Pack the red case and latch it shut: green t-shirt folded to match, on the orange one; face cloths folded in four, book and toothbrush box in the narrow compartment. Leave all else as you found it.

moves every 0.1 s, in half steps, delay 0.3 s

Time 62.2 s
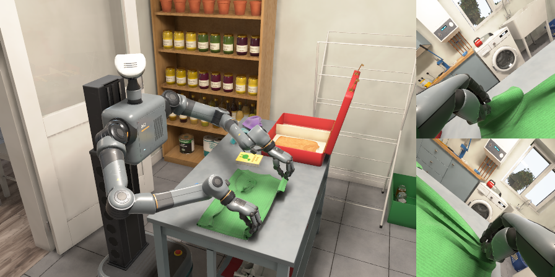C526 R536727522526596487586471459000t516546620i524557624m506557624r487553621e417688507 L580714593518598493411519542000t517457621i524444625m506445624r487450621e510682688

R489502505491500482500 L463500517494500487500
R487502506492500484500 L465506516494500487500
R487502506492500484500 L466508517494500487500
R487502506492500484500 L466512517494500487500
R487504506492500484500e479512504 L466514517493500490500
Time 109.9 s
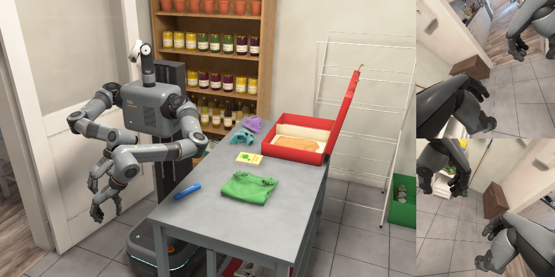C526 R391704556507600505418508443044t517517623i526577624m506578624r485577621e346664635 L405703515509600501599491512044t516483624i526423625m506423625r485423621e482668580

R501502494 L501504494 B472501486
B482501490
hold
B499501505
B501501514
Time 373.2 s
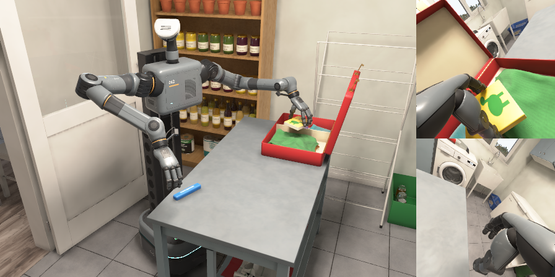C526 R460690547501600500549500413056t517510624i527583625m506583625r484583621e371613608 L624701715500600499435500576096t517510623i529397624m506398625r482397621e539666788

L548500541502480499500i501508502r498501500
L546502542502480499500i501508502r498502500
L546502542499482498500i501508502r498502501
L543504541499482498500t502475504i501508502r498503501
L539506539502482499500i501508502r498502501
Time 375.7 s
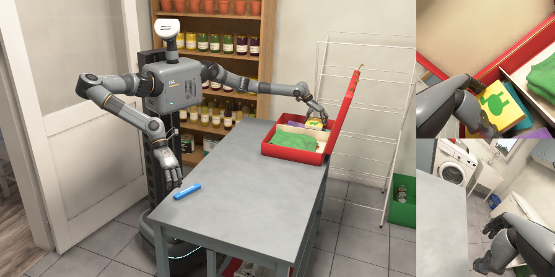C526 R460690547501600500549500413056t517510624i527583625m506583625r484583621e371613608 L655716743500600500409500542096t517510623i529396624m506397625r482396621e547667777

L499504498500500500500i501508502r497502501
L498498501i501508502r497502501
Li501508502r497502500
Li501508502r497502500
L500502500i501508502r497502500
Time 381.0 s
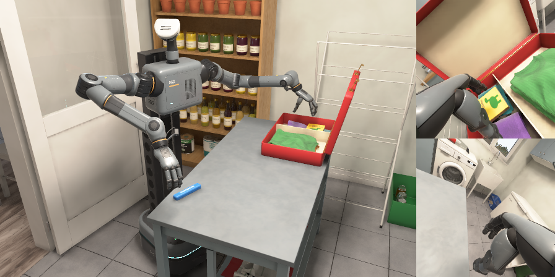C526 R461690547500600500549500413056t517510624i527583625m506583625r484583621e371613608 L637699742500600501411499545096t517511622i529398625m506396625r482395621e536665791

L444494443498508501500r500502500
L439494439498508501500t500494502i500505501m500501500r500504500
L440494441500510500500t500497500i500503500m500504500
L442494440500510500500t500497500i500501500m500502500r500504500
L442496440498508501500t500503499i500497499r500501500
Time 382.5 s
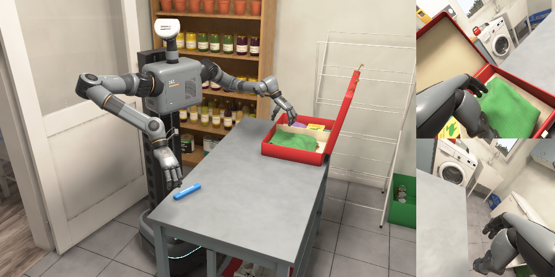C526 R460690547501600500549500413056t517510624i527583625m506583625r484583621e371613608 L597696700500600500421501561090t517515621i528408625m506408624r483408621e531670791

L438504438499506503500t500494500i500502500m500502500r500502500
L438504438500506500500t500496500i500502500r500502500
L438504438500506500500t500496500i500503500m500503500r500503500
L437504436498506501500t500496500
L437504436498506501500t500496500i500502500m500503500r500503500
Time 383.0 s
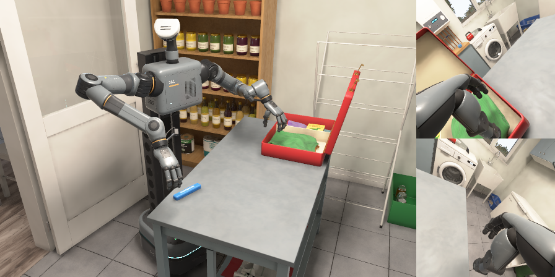C526 R460690547501600500549500413056t517510624i527583625m506583625r484583621e371613608 L581697683500600500424500565072t517500624i527411625m506411624r484411621e537672784

L438504438500506500500t500496500i500502500
L436504439t500499500i500501500m500501500r500502500
L436506439500504500500t500493500i500505500m500502500
L435506440t499498500i500503500m500502500r500502500
L435506440499504503500t499496500m500502500e511520429
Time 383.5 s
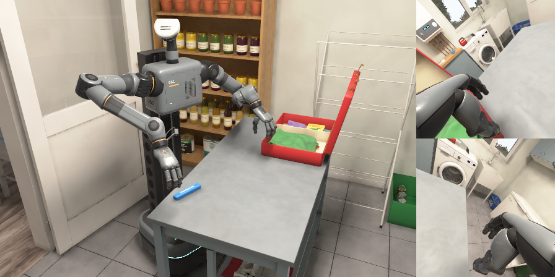C526 R460690547500600500549500413056t517510624i527583625m506583625r484583621e371613608 L564698665501600500428500569063t517494624i527414625m506414624r484414621e545676771

L433506441t500496500i500503500m500502500
L433506441500502500500t500501500i500499500m500501500
L430506440500502500500t500500499i500499500
L426506441t500501500
L423508440498502501500
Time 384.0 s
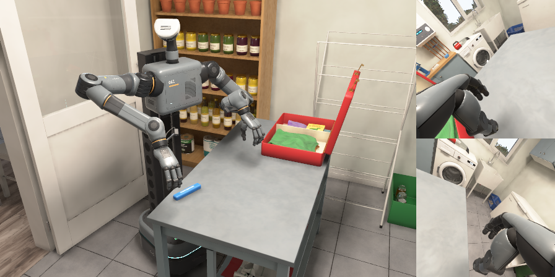C526 R460690547500600500549500413056t517510624i527583625m506583625r484583621e371613608 L546700649500600500429500571055t517489624i527419625m506417624r484416621e548682752

L421510441498504501500
L417510442e476508418
L417510442500502500500
L417512442
L418514443
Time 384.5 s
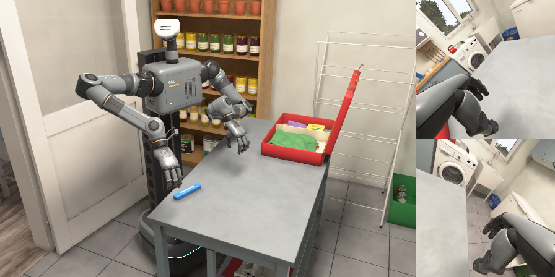C526 R460690547500600500549500413056t517510624i527583625m506583625r484583621e371613608 L526702632500600500431500572056t517490624i527417625m506417624r484416621e544688730

L419512445498502501500
L423512447e459492436
L424514449e474476434
L429516453e479472438
L436516456500502500500
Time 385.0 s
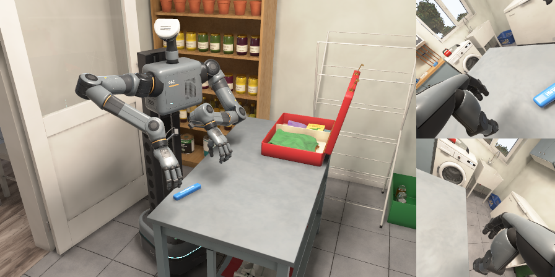C526 R460690547501600500549500413056t517510624i527583625m506583625r484583621e371613608 L504705616500600500432500573056t517490624i527417625m506417624r484416621e534689709

L441516460
L446516464
L454516466
L459518469e475484469
L464522473e487474468
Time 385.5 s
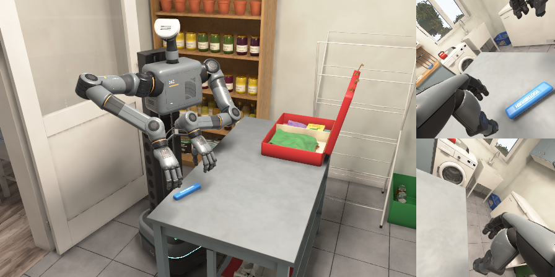C526 R460690547501600500549500413056t517510624i527583625m506583625r484583621e371613608 L487710604501600500432500574056t517490624i527417625m506417624r484416621e525684693

L467522474e489470469
L468524476e488472470
L469524477e489472472
L474526481e488474474
L477526484e490474478
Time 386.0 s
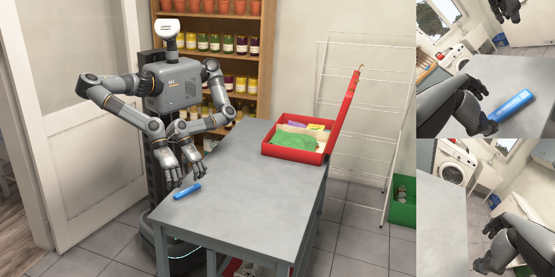C526 R460690547501600500549500413056t517510624i527583625m506583625r484583621e371613608 L476715596501600500432501574056t517490624i527417625m506417624r484416621e518678684

L486518490e492482484
L495506496
hold
hold
hold
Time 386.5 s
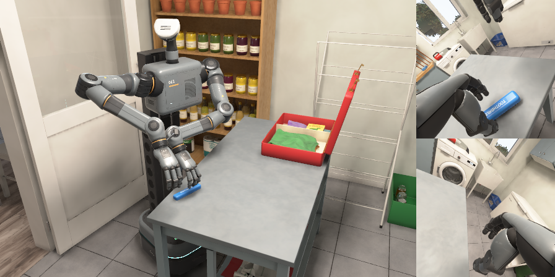C526 R460690547501600500549500413056t517510624i527583625m506583625r484583621e371613608 L470721591501600500432501574056t517490624i527417625m506417624r484416621e515672678

L502514499501500502500e504492495
L503526498e506486491
L506530498500498500500e505488492
L504528500t500498500i500501500m500501500r500502500e503492493
L501528502t500496500i500502500e502488492
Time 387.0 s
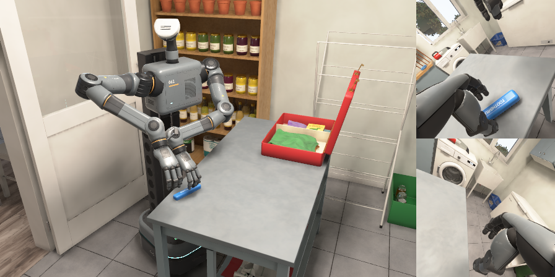C526 R460690547501600500549500413056t517510624i527583625m506583625r484583621e371613608 L471723591500600500432500574056t517490624i527417625m506417624r484416621e515671677

L500526500t500498500m500502500r500502500e501484490
L500522500501500502500t500498500m500501500r500502500e499486491
L500518500t500494500i500504500m500502500e500490493
Lt500499500i500501500m500501500
Lt500494499i500504500m500502500
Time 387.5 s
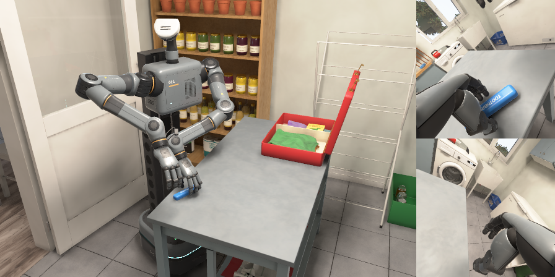C526 R460690547501600500549500413056t517510624i527583625m506583625r484583621e371613608 L471730591500600500432500573052t517487624i527419625m506418624r484418621e516668675

L499500503t500502500i500499500m500501500
Lt500498500i500504500m500505500r500505500
Lt500498500i500502500m500501500
Lt500493499i500504500m500501500
Lt500500499i500501500m500501500
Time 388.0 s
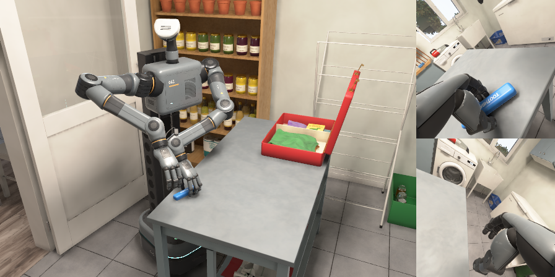C526 R460690547501600500549500413056t517510624i527583625m506583625r484583621e371613608 L471732591499600500432499573046t517484624i526421625m506420625r484420621e516666674

Lt500497500i500503500m500503500r501506500
Lt500500501m500502500r500502500
Lt500497501i500505500m500505500r500504500
Lt500497500m500505500
Lt500499500i500501500m500501500
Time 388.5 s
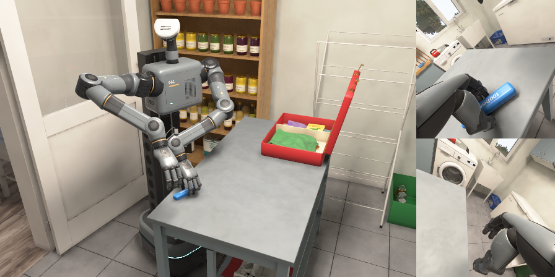C526 R460690547501600500549500413056t517510624i527583625m506583625r484583621e371613608 L471732591499600500432499573038t517480623i526426625m506424624r485427621e516666675

Lt500494499i500503500m500501500
Lt500498500m500502500r500502500
Lt500496500i500504500m500505500r500504500
Lt500502500i500501500m500505500
Lt500497500i500502500m500499500r500505500
Lt501492498i500504499m500499499
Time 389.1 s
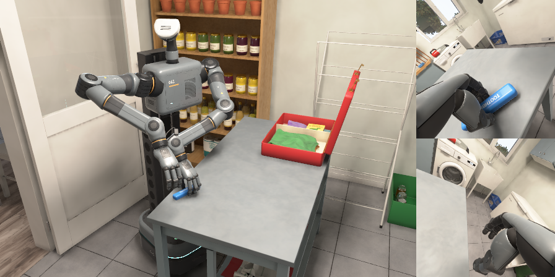C526 R460690547501600500549500413056t517510624i527583625m506583625r484583621e371613608 L471732591499600500432499573029t517475623i526430625m506428624r485430621e516666675

Lt501487497i499506498m500501499r500501500
Li500506498r500501500
Lt500488497i499508498
Lm500502500
Lt500489498r500502499
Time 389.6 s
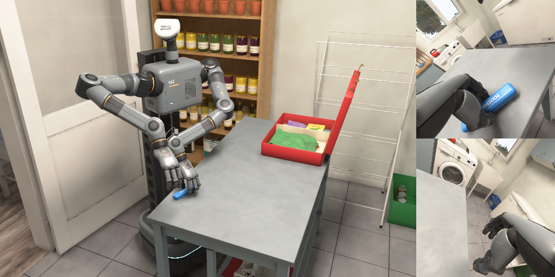C526 R460690547501600500549500413056t517510624i527583625m506583625r484583621e371613608 L471732591499600500432499573027t517474623i525432625m506431624r486433621e516666675

hold
hold
hold
hold
L503482501e508482490
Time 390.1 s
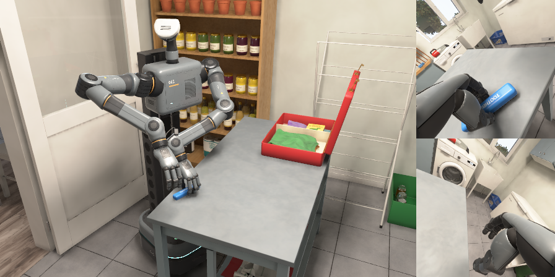C526 R460690547501600500549500413056t517510624i527583625m506583625r484583621e371613608 L471732591499600500432499573026t517474623i525432625m506432624r486433621e516666674

L504464502501500497500e516468487
L506458501e515478493
L509460503
L517462508
L525462513
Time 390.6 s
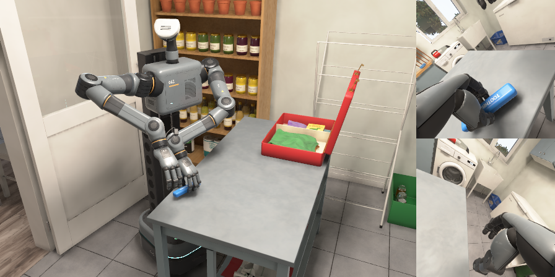C526 R460690547501600500549500413056t517510624i527583625m506583625r484583621e371613608 L472728591500600500432500573026t517474624i525432625m506432624r486433621e518663673

L537462521
L549464528
L558466534
L560468537500498500500e564488532
L561472539e562486536
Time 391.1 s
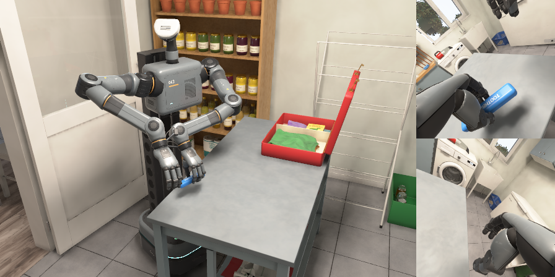C526 R460690547501600500549500413056t517510624i527583625m506583625r484583621e371613608 L478717595500600500432500573026t517474624i525432625m506432624r486433621e526660675

L563474538e559488540
L562478541502498499500e554492543
L562482541e552494547
L563484542500498500500e553490552
L567482545500498500500t502488497r500501500e553486556
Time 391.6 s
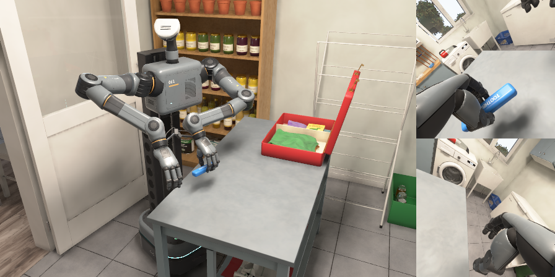C526 R460690547501600500549500413056t517510624i527583625m506583625r484583621e371613608 L495709605500600500431501572026t517474624i525432625m506432624r486433621e543658685

L569482548501496502500e550484563
L571484551e546484568
L573486553502498499500e545482573
L573486553502498499500e540480577
L574486555500496500500e536476581
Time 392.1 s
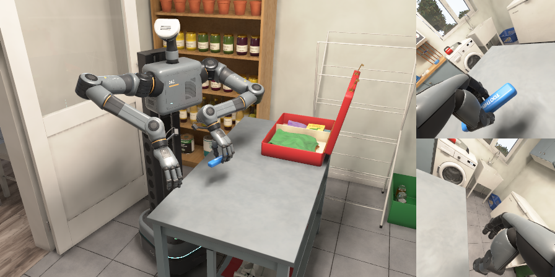C526 R460690547501600500549500413056t517510624i527583625m506583625r484583621e371613608 L512705617500600500429500571026t517474623i525432625m506431624r486432621e557655700

L575488556500496500500e532472586
L576490558502496499500e526468588
L574490559502496499500
L571492559500496500500
L570494560500496500500
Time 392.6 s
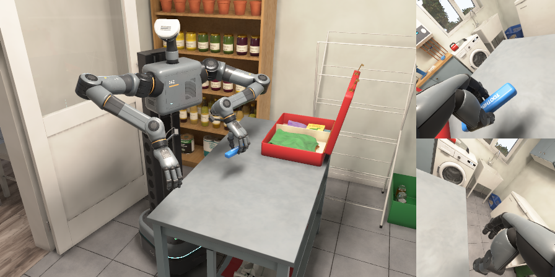C526 R460690547501600500549500413056t517510624i527583625m506583625r484583621e371613608 L532701633500600500428500569026t517474623i525432625m506431624r486432621e567649722

L568496561500496500500
L566498562500496500500e492450584
L564498561500496500500
L565498563502496499500
L563500564500496500500
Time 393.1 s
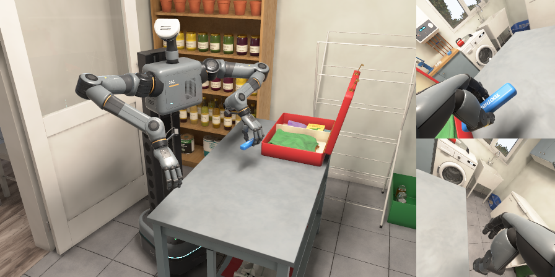C526 R460690547501600500549500413056t517510624i527583625m506583625r484583621e371613608 L551700649500600500425500566026t517474623i525432625m506431624r486432621e569640747

L564500566500494500500
L565500567500494500500
L565500567500494500500
L563500569500494500500i500507499m500502499r500503499
L563498569500494500500
